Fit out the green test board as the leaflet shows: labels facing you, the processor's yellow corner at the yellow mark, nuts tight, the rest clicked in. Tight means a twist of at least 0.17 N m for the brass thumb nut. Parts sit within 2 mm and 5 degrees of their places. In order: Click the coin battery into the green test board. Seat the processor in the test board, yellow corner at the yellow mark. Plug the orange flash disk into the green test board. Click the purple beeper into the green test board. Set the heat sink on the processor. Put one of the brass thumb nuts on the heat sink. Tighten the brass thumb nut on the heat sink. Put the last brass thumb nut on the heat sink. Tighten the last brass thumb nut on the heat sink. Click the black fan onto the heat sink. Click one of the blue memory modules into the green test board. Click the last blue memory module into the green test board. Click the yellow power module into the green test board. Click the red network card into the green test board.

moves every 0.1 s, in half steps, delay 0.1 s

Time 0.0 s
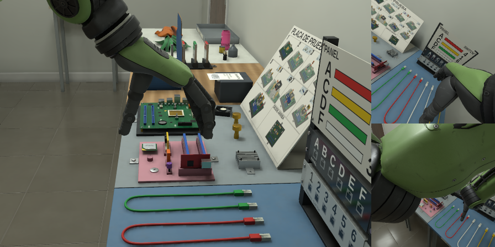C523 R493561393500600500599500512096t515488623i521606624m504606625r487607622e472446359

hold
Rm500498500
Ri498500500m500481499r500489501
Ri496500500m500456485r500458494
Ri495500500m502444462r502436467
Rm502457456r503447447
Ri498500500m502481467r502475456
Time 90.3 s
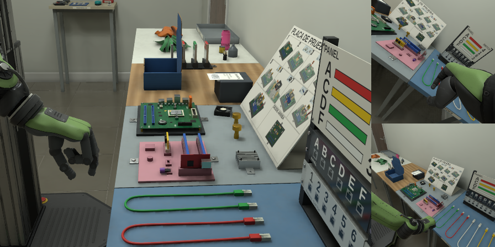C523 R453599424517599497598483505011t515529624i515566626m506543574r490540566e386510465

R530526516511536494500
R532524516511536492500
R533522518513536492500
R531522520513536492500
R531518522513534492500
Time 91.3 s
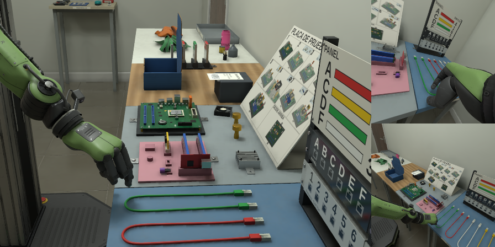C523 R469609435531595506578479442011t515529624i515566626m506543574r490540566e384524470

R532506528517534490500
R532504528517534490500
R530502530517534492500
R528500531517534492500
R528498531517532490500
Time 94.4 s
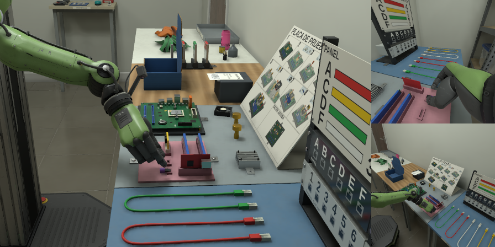C523 R487607456557582507512500401011t515529624i515566626m506543574r490540566e388542481

R500506500e500508498
R500510502e500510500
R500510502e500510500
R500510500e500510500
R500510500e500510500
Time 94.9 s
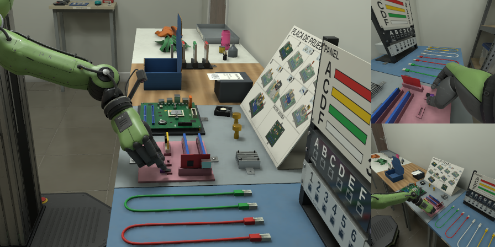C523 R487610456557582507512500401011t515529624i515566626m506543574r490540566e388544481

R500510500e500510500
R500510502e500510500
R500508500e500508500
R500508500e500508500
R500508500e500508500
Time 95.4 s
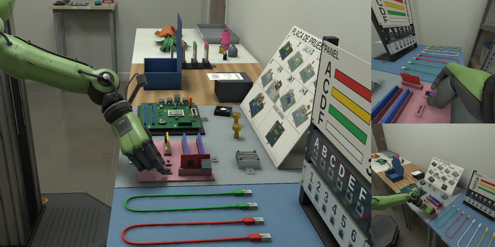C523 R487612456557582507512500401011t515529624i515566626m506543574r490540566e388547481

R500506500e500508500
R500504502e500506500
R500504500e500504500
hold
hold
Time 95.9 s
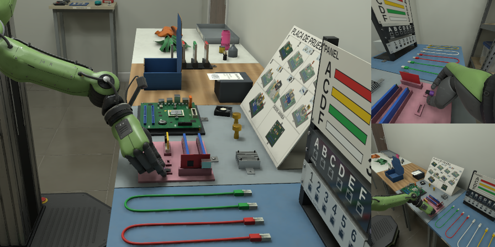C523 R487613456557582507512500401011t515529624i515566626m506543574r490540566e388548481

R500502500i499500499
Ri499499499
Rt500501501
Rt500501500i500498499
Rt500506499i501494499m500500498r500500499
Rt501510497i502489497m500500497r500500497
Rt501511497i502489497m500500497
Rt500508497i501491497m500500497r500500497
Rt499503499i500497499m500500497r500500497
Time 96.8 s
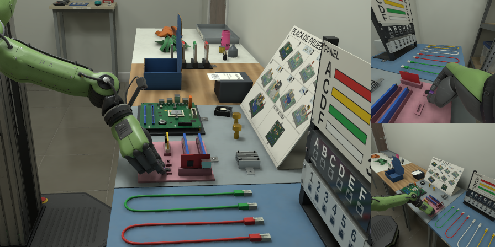C523 R487614456557582507512500401000t516535623i516558623m506544571r490540563e388548481

Rt499499500i499500500m500500497
Rm500500497r500500497
R500500500t500501500m500500497r500501498
hold
Rr500501499
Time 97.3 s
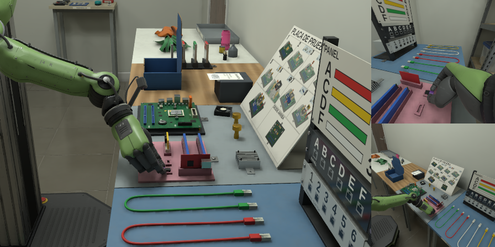C523 R487614456557582507512500401002t516534623i516558624m506544567r490541559e388548481

Ri500499500
hold
hold
R500496500
R500484500e500484500
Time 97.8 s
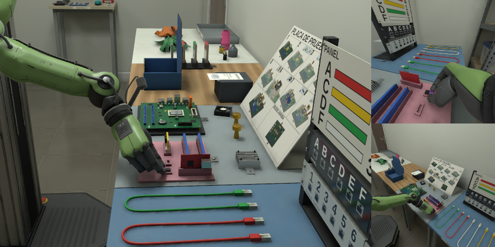C523 R487613456557582507512500401002t516534623i516558624m506544566r490542558e388548481

R500466500e500466500
R500452500i500498500e500454500
R500446502e500450498
R500448502e500452498
R500460500t500502500e501460504
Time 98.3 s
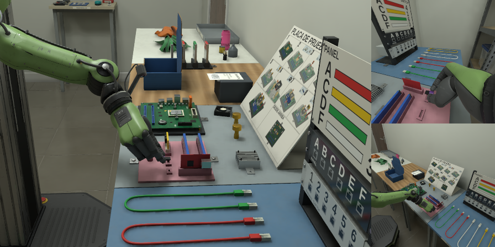C523 R487603456557582507512500401002t516534623i516558624m506544566r490542558e387537481

R500480498e501478504
Rt501503500
Ri501497499
hold
Rt500503499i500496499
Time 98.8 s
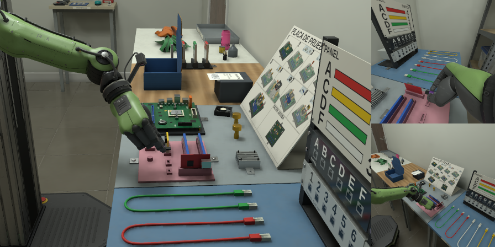C523 R487600456557582507512500401001t516535624i516558624m506544566r490542558e388534481

R500498502
R499500506498494502500
R498502512495486505500
R496502519489476510500
R495504523485470512500
